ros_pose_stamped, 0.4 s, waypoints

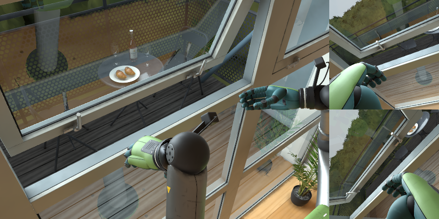R 421 -181 1636, 40 91 -11, 83 -41 -37, 65, tips 15 7 124, 21 87 126, 4 87 125, -12 86 122, -27 92 108. L 441 178 1622, 12 -16 -98, -98 -16 -9, 63, tips 15 -8 124, 21 -86 126, 4 -87 125, -12 -86 122, -27 -92 108. Camera 102 454 2180, 56 -51 -66, -67 -74 0
right_pose: {position: {x: 0.4215, y: -0.1812, z: 1.6361}, orientation: {x: -0.689, y: -0.281, z: -0.479, w: 0.466}}
right_gripper: {position: 0.0648}
right_thumb: {thumb_x: 0.0151, thumb_y: 0.0069, thumb_z: 0.1244}
right_index: {index_x: 0.0210, index_y: 0.0867, index_z: 0.1257}
right_middle: {middle_x: 0.0040, middle_y: 0.0867, middle_z: 0.1254}
right_ring: {ring_x: -0.0125, ring_y: 0.0858, ring_z: 0.1217}
right_little: {little_x: -0.0275, little_y: 0.0919, little_z: 0.1081}
left_pose: {position: {x: 0.4407, y: 0.1776, z: 1.6218}, orientation: {x: 0.755, y: -0.648, z: 0.098, w: 0.024}}
left_gripper: {position: 0.0634}
left_thumb: {thumb_x: 0.0152, thumb_y: -0.0080, thumb_z: 0.1244}
left_index: {index_x: 0.0210, index_y: -0.0861, index_z: 0.1257}
left_middle: {middle_x: 0.0040, middle_y: -0.0866, middle_z: 0.1254}
left_ring: {ring_x: -0.0125, ring_y: -0.0857, ring_z: 0.1216}
left_little: {little_x: -0.0274, little_y: -0.0920, little_z: 0.1081}

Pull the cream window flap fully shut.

right_pose: {position: {x: 0.4845, y: -0.2282, z: 1.6104}, orientation: {x: -0.703, y: -0.243, z: -0.536, w: 0.399}}
right_gripper: {position: 0.0560}
right_thumb: {thumb_x: 0.0151, thumb_y: 0.0144, thumb_z: 0.1246}
right_index: {index_x: 0.0210, index_y: 0.0837, index_z: 0.1257}
right_middle: {middle_x: 0.0040, middle_y: 0.0849, middle_z: 0.1254}
right_ring: {ring_x: -0.0125, ring_y: 0.0830, ring_z: 0.1217}
right_little: {little_x: -0.0274, little_y: 0.0850, little_z: 0.1090}
left_pose: {position: {x: 0.5319, y: 0.2028, z: 1.5967}, orientation: {x: 0.763, y: -0.601, z: 0.230, w: 0.057}}
left_gripper: {position: 0.0533}
left_thumb: {thumb_x: 0.0152, thumb_y: -0.0113, thumb_z: 0.1246}
left_index: {index_x: 0.0210, index_y: -0.0820, index_z: 0.1257}
left_middle: {middle_x: 0.0040, middle_y: -0.0826, middle_z: 0.1254}
left_ring: {ring_x: -0.0125, ring_y: -0.0830, ring_z: 0.1216}
left_little: {little_x: -0.0280, little_y: -0.0848, little_z: 0.1087}
